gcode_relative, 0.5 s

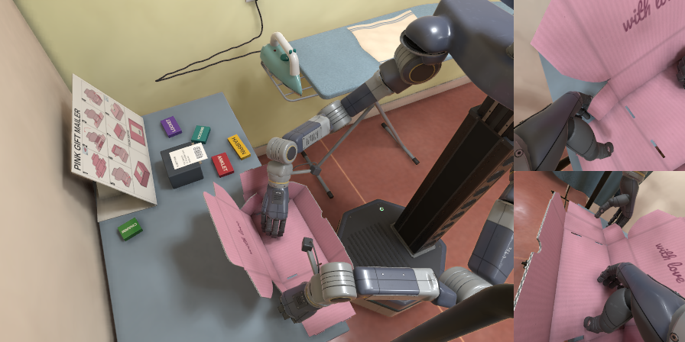R 556 -69 17, 4 -2 -100, 49 87 0, 70, tips 15 4 124, 21 88 125, 4 90 125, -12 90 122, -27 89 109. L 598 165 42, -35 -14 -93, -94 7 34, 61, tips 15 -10 124, 21 -86 126, 4 -85 125, -12 -85 122, -27 -87 110. Base. Camera 773 356 954, -20 -55 -81, -92 38 -3

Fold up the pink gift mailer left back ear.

T1 G91 G1 X0.0 Y0.0 Z0.0 A0.0 B0.0 C0.0 S72.0
T1 M100 (index) 0.6 1.3 0.2
T2 G91 G1 X-39.2 Y-28.0 Z2.7 A-13.9 B-13.4 C5.3 S60.0
